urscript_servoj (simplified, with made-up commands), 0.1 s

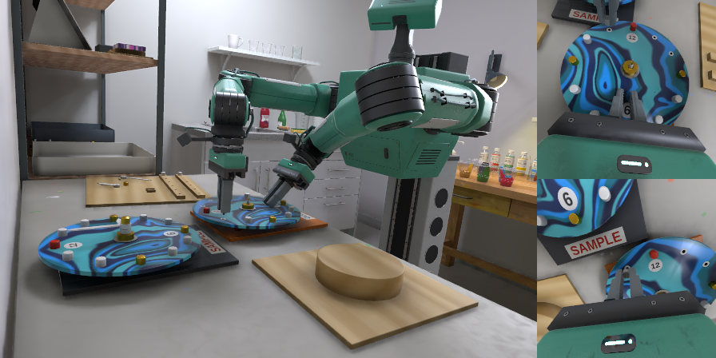R joints 93 3 -101 71 -84 81 -108, 634 77 67, 0 0 -100, -8 -100 0, 12. L joints 92 16 -112 129 39 -93 120, 478 16 52, 68 0 -73, 0 -100 0, 13. Torso joints 558. Base. Camera 962 799 292, -51 -84 -19, -86 50 8
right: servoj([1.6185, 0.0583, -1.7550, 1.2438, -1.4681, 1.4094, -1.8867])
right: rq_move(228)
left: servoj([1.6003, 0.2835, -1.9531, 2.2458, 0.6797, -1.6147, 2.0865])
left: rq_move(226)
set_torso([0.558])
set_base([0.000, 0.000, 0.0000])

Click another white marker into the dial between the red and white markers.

right: servoj([1.6194, 0.0615, -1.7545, 1.2467, -1.4674, 1.4105, -1.8870])
right: rq_move(255)
left: servoj([1.5943, 0.2867, -1.9597, 2.2375, 0.6833, -1.6030, 2.0794])
